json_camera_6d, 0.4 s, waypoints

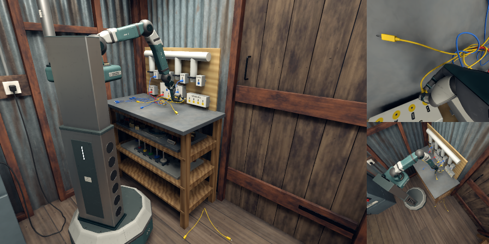R -2 -177 1591, 88 37 30, -47 56 68, 1, tips 16 34 125, 16 56 126, 6 45 63. Base. Camera 1325, 1 -93 -35
{"arm": {"position": [-0.002, -0.177, 1.591], "rotation": [-0.084, 0.739, -0.669, -0.474, 0.561, 0.679], "gripper": 0.001, "thumb": [0.016, 0.034, 0.125], "index": [0.016, 0.056, 0.126], "middle": [0.006, 0.045, 0.063]}, "base": [0.000, 0.000, 0.000]}

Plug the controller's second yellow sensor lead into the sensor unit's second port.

{"arm": {"position": [0.015, -0.169, 1.619], "rotation": [-0.064, 0.737, -0.673, -0.481, 0.569, 0.667], "gripper": 0.000, "thumb": [0.017, 0.054, 0.117], "index": [0.020, 0.036, 0.117], "middle": [0.006, 0.045, 0.063]}, "base": [0.000, 0.000, 0.000]}
